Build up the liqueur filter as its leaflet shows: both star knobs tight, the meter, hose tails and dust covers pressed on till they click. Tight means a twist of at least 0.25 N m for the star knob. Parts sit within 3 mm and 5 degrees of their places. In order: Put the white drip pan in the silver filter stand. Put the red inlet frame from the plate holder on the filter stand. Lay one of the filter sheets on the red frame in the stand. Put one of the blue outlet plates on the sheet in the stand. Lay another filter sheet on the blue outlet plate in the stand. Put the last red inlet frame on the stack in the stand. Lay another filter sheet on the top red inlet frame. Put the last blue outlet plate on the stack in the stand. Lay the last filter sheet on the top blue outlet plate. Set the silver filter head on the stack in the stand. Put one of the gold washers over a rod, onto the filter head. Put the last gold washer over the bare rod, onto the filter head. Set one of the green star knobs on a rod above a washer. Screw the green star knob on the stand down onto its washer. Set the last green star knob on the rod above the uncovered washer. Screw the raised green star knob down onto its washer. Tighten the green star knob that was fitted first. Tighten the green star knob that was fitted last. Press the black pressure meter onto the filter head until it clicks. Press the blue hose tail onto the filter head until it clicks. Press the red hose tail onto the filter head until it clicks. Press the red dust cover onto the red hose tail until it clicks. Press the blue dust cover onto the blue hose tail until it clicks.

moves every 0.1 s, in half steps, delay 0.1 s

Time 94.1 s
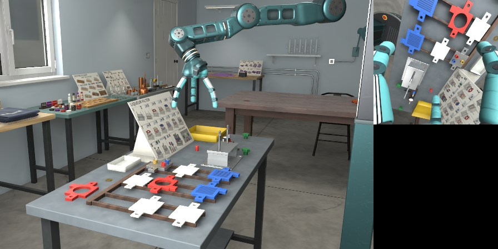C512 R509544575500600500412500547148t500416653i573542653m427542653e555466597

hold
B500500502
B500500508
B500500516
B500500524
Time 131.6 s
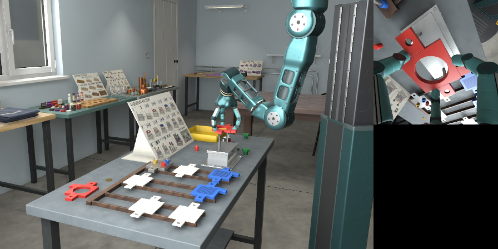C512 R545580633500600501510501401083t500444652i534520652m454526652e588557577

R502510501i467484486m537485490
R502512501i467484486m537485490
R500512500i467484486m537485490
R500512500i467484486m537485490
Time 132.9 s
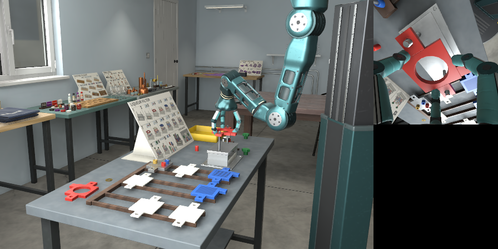C512 R545584633500600501510501401083t500443652i534520652m454526652e590557576

Ri467484486m537485490
R500502500i467484486m537485490
R500504500i467483485m537485490
R500504500500498500500i466483485m537485490
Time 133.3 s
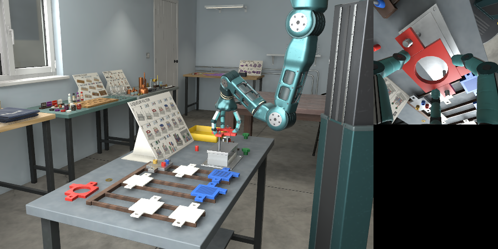C512 R545584633500600501510501401083t500443652i534520652m454526652e590557575

Ri466483485m537486490
Ri466483485m537486490
Ri466483485m537486490
R500502500i466483485m537486490
R500514500i466483485m537486490
R500530500i466483485m537486490
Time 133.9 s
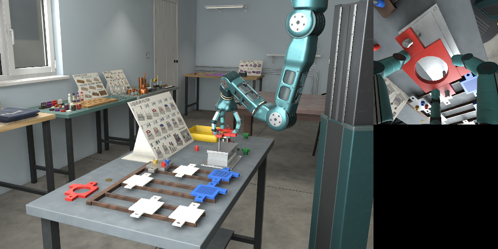C512 R545585633500600501511501401083t500443652i534520652m454526652e590557575

R501540498i466483485m537486490
R501542498i466483485m537486490
R500542500i466484485m537486490
R500540500i466484485m537486490
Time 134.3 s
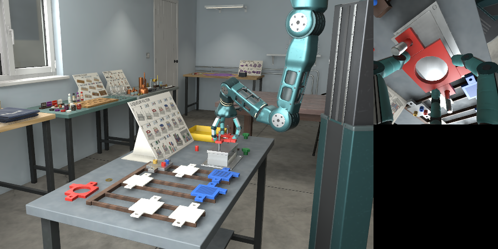C512 R545593633500600501511501401083t500443652i534520652m454526652e593558573

R500532500i466483485m537486490
R500524500i466483485m537486490
R500512500i466484485m537486490
Ri467484486m538486490
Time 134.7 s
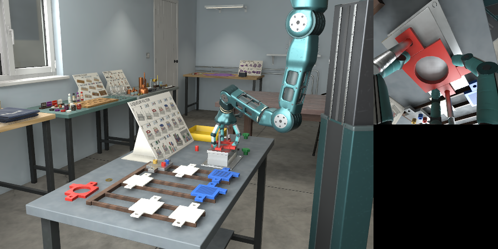C512 R545599633500600501511501401083t500443652i534520652m454526652e594558572

Ri468485487m537486490
Rt500526496i468485487m537486490
R500500500500500500500i468485487m537486490
Ri468485487m537486490
Ri466484486m537487490
Ri467484486m537487490
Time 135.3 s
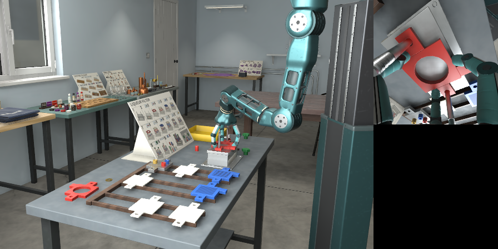C512 R545599633500600501511501401083t500443652i534520652m454526652e594558572

Rt500524497i469485488m532485492
Rt500511499i486493496m516494498
Rt500499500i500500501m500500501
Rt500499500i501500500m499500500
Rt500499500i501501500m499501500
Rt500498500i501501500m499501500
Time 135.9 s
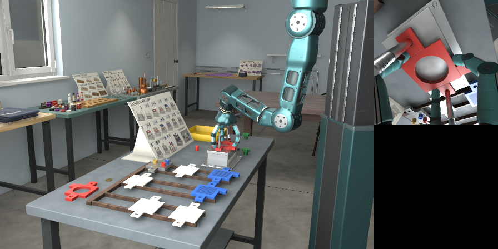C512 R545599633500600501511501401087t500441652i536521652m453527652e594558572

Rt500496500i502501500m497502500
Rt500490500i514508500m491505500
Rt500485500i525514499m485509500
Rt500486500i523513500m480511499
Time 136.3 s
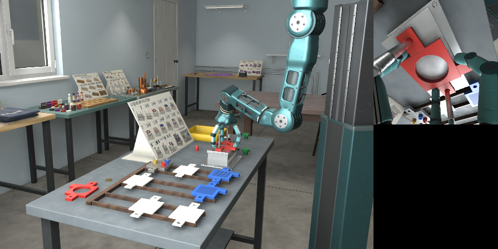C512 R545599633500600501511501401108t500432652i548528653m445532652e594558572

Rt500493500m483510498
Rt500500501m496503500
Rt500503500m504498501
Rt500504500m507496501
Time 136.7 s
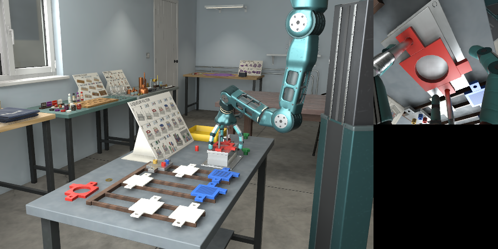C512 R545599633500600501511501401134t500425653i562536653m432539652e594558572

hold
Rt500501500
hold
R498482499
R494456493
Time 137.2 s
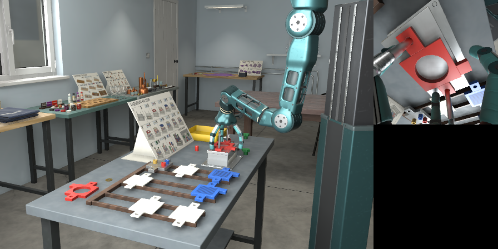C512 R545599633500600501511501401127t500428653i562536653m438536652e594558572

R469464470
R436494439
R413518417
R405526409
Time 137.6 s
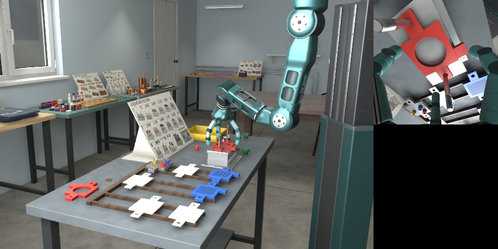C512 R536594624500600501511501401127t500428653i562536653m438536652e589557572

R405528409498500499500
R404526411
R411524416
R420524422497500501500
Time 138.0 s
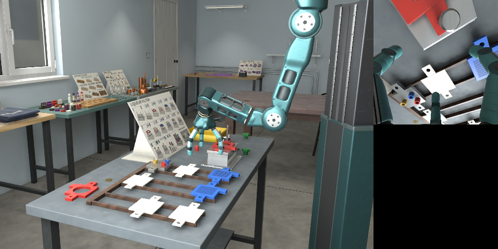C512 R516600605501600501511501401127t500428653i562536653m438536652e578555570

R435518437
R455512458
R477506478
R492502493
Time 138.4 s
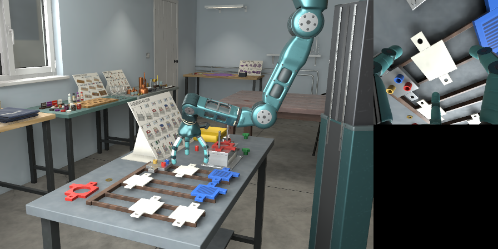C512 R503604594501600501511501401127t500428653i562536653m438536652e570553568

hold
hold
R500524500t500503500i497498500m504498500
R501548498t500508500i492496500m508495500
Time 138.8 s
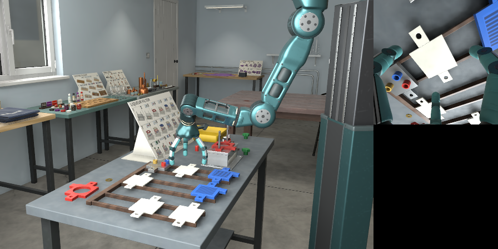C512 R503604593500600500511500401127t500428653i562536653m438536652e570553568

R503554499t500511500i490494500m511494500
R502546501t500509500i490494500m511494500
R502526501t500506500i490494500m511494500
R500508500t500504500i490494500m511494500
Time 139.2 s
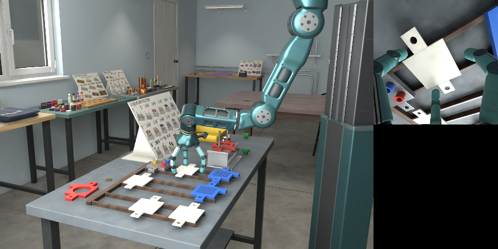C512 R503615593500600500511500401103t500439653i552530653m449529652e570553568

Rt500505500i490494500m511494500
Rt500503500i490494500m499501500
R502500501t500495500i490494500
Ri490494500
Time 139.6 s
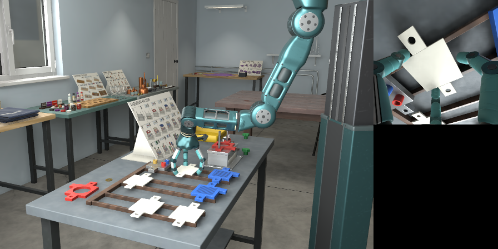C512 R503615593500600500511500401090t500442653i540523653m453527653e571553568

Rt500498500i496498500m501500500
Rt500514499i489494497m514492499
Rt500527497i478487491m528484495
Rt500533495i469482485m537479490
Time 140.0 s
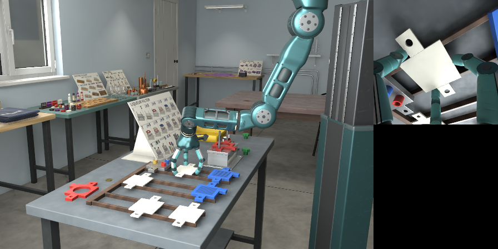C512 R503615593500600500511500401085t500443652i535520653m453527652e571553568

Rt500529495i469482485
Ri469482486
hold
Rm536480489
hold
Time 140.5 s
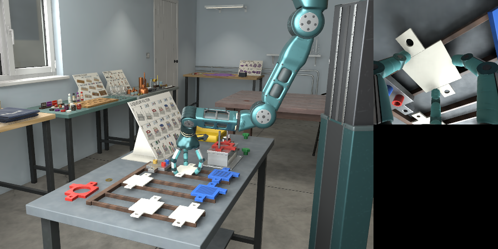C512 R503615593500600500511500401083t500444652i534520652m454527652e571553568

hold
R503472503
R509440510
R526416526
R545408542i469483487m536481490
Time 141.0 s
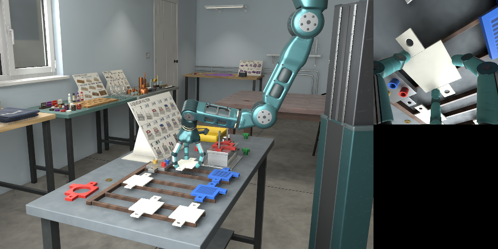C512 R506604595500600500511500401083t500444652i534520652m454527652e573554569

R558400554
R560398559i469483487m536481490
R563404562i469483487m536481490
R567414568i469483487m536481490
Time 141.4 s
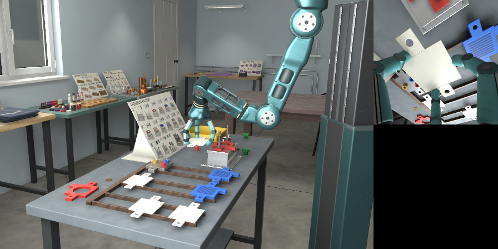C512 R516586606499600500511500401083t500444652i534520652m454527652e577555571

R579438577i469483487m536481490
R588464586500498500500i469483487m536481490
R589490584i469483487m536481490
R579506576i469484487m536481490
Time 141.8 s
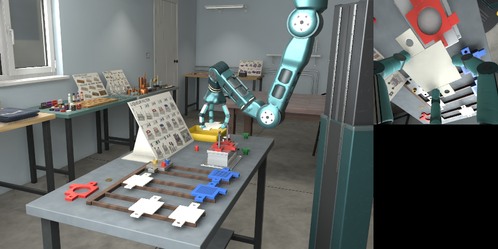C512 R536575624499600500512500401083t500444652i534520652m454527652e583556577

R559512556i469484487m536482490
R539510537i469484487m536482490
R518504518i469484487m536482490
Ri469484487m536482490
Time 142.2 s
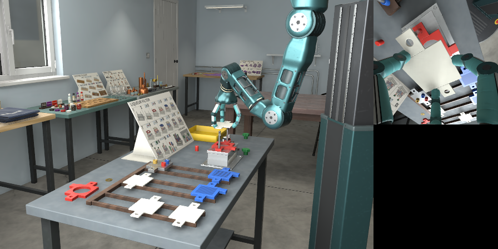C512 R545576633499600500512500401083t500444652i534520652m454527652e587556579

Ri469484487m536482490
R500500500i469484487m536482490
Ri469484487m536482490
R500504500i469484487m536482490
R500508500i469484487m536482490
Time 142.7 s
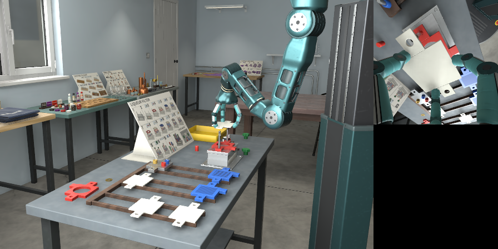C512 R545576633499600500512500401083t500444652i534520652m454527652e587556579

R500510500i469484487m536482490
R500510500i469484487m537482490
R500510500i469484487m537483490
R500510500i469484487m537483490
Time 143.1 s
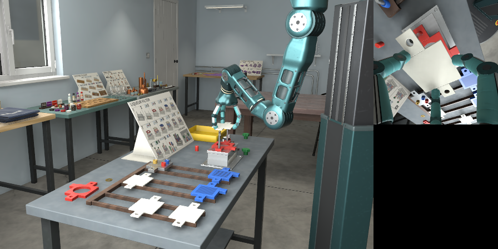C512 R545579633499600500512500401083t500444652i534520652m454527652e588557578

R500510500i469484487m537483490
R500510500i469484487m537483490
R500510500i469485487m537483490
R500510500i469485487m537483490
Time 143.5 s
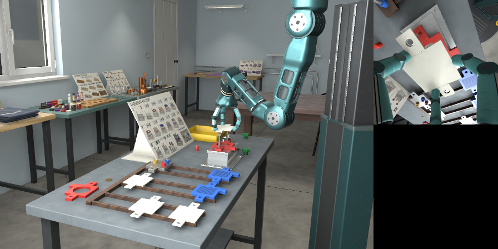C512 R545581633499600500512500401083t500444652i534520652m454527652e589557577

Ri469485487m537483490
Ri469485487m537483490
Ri469485487m537483490
Ri469485487m537483490
Ri469485487m537484490
R501506498500502500500i469485487m537484490
